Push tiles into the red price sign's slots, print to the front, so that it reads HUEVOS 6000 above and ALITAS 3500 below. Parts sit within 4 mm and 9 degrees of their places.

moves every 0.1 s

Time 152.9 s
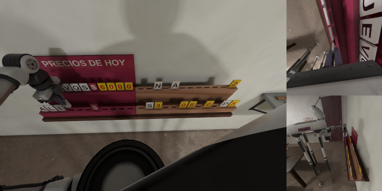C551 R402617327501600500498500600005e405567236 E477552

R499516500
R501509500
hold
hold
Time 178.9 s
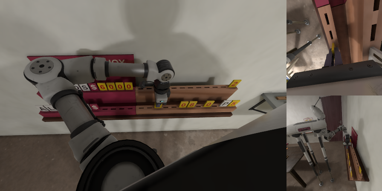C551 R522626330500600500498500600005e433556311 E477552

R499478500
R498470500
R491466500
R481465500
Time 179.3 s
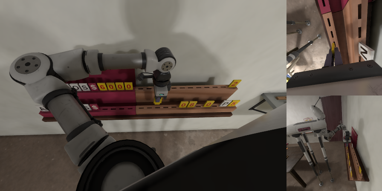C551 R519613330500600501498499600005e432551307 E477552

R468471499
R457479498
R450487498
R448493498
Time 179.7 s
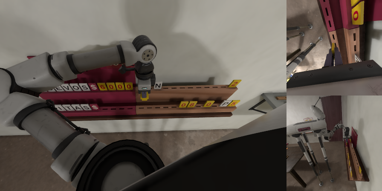C551 R500604329500600500498500600005e420551292 E477552

R448497498
R447499498
R447500498
R447501499
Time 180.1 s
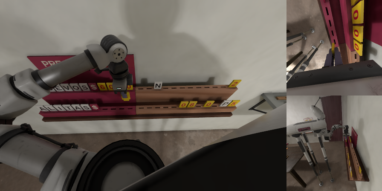C551 R477604329500600500498500600005e410557272 E477552

R447503499
R448506498500500500500e492507459
R452512498e495501461
R457520498e497505469
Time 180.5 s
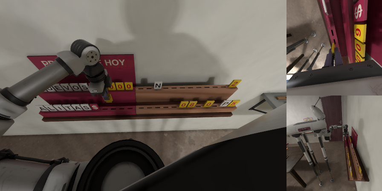C551 R456608328501600500498500600005e406561255 E477552

R467526500
R480530500
R490527500
R497520500
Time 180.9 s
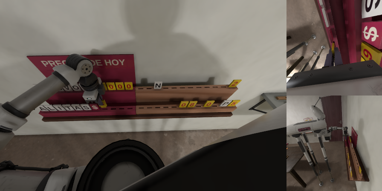C551 R447619328500600500498500600005e404567248 E477552

R500512500
hold
hold
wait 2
R500501500
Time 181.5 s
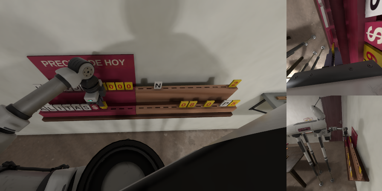C551 R448621328500600500498500600005e404568248 E477552

R500503500
R500506499
R500508500
R500510500
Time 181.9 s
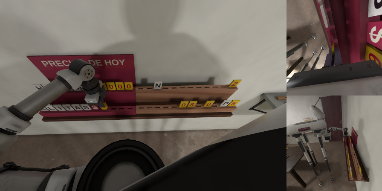C551 R448624328500600500498500600005e404569248 E477552

R500511500
R500511500
R500510500
R500507500
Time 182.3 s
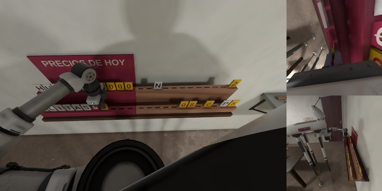C551 R448627328500600500498500600005e404571249 E477552

hold
hold
R500501501500500500500
hold
hold
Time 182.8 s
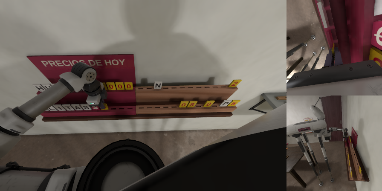C551 R448627328500600500498500600005e404570249 E477552

hold
R500500500500500500500
hold
hold
hold
R500500500500500500511
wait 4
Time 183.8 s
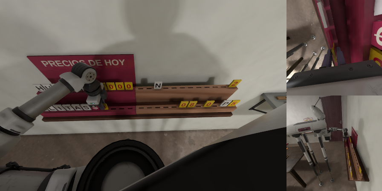C551 R448627328500600500498500600016e404570248 E477552

hold
R500498500500500500510
R501491500
R502483500
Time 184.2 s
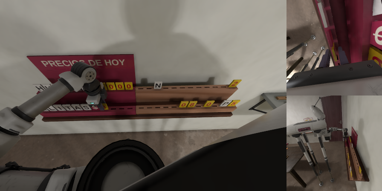C551 R448625328500600500498500600026e404570248 E477552

R508475500
R518473500
R532480501
R543489502
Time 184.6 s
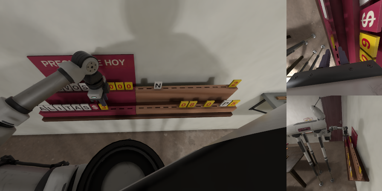C551 R456615328500600500498500600026e405564253 E477552

R550496502
R553499502
R555500501
R555500501
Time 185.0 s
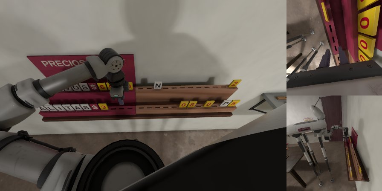C551 R478614329499600500498500600026e409559270 E477552

R554501502
R554501502
R555500502
R555499502
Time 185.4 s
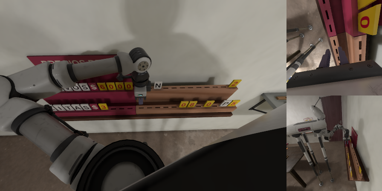C551 R502614329499600500498500600026e419553292 E477552

R554500502
R554500502
R555500501
R555500502e545497539
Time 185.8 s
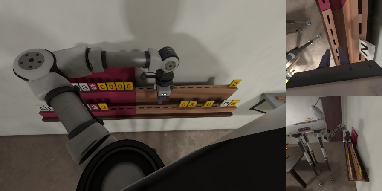C551 R526614330500600500498500600026e437549311 E477552

R554500502
R554499502
R554499501
R555500502
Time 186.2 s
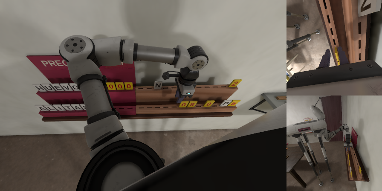C551 R546614330500600500498500600026e459547325 E477552

R555500502
R554500502
R554500502
R554500502499500499500
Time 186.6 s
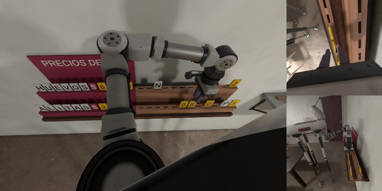C551 R570614331500600500498500600026e482548332 E477552

R555500502
R555500502500500500500
R554500502
R554500502
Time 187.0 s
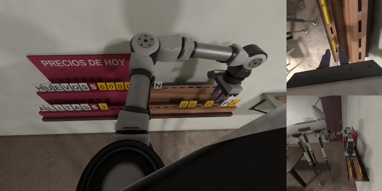C551 R596614331499600499498501600026e506550333 E477552

R554500502
R553502503
R547507503
R538514502
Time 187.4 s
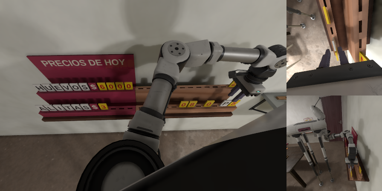C551 R619615331500600499498501600026e528554328 E477552

R524521502
R512524502
R504522502
R501517500
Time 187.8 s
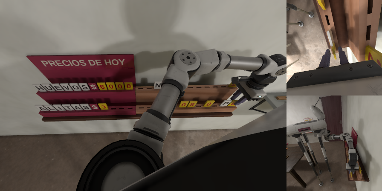C551 R626624332500600500498500600026e535560326 E477552

R500509500
hold
hold
hold
R500500500500500500474
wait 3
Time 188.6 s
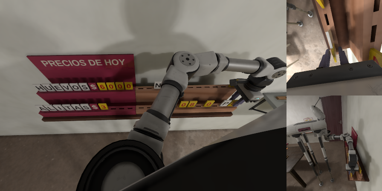C551 R626626332500600500498500600026e535561326 E477552

hold
hold
hold
hold
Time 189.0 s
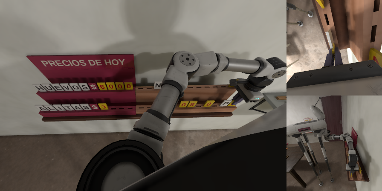C551 R626626332500600500498500600005e535561326 E477552

R500498500
R500491500
R500482500
R500471500
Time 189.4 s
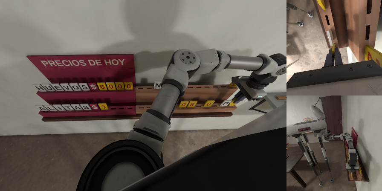C551 R626621332500600500498500600005e535560326 E477552

R499463500
R497461500
R491465499
R478475499
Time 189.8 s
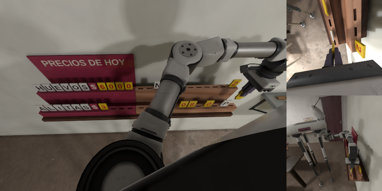C551 R623605331500600500498500600005e533552325 E477552

R465486499
R454494499
R448499499
R444500498
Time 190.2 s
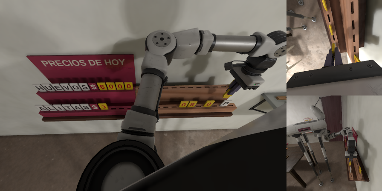C551 R603603331500600500498500600005e515547330 E477552

R443501498
R443501498e445509508
R444500498e445512505
R444500499e445507499
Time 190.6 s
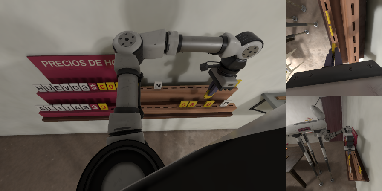C551 R579603331500600500498500600005e491548333 E477552

R444500498
R444500498
R444500498500500500500
R444501498
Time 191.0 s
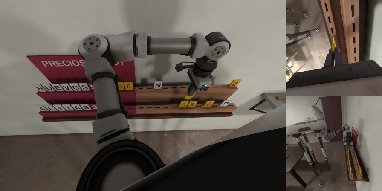C551 R555603330501600500498500600005e466549328 E477552

R444501498
R444500498
R444500499
R444500499e451502464
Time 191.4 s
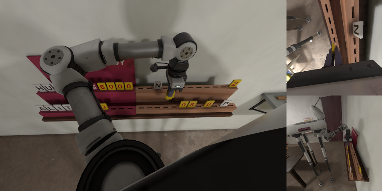C551 R530603330501600500498500600005e443552317 E477552

R445500498
R445500498
R444500499
R444500499
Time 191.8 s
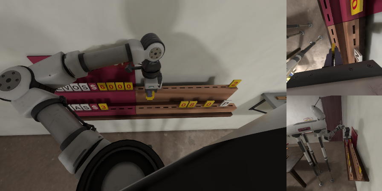C551 R506603329501600500498500600005e424556300 E477552

R445500498
R445500498e472512452
R445501498e476506449
R445503499e481504450
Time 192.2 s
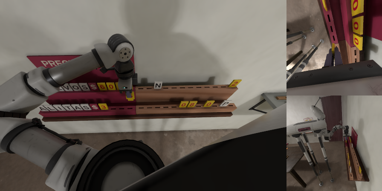C551 R482604329500600500498500600005e411561279 E477552

R446507499e485497448
R449515499e489501454
R456522498
R470529499501500500500
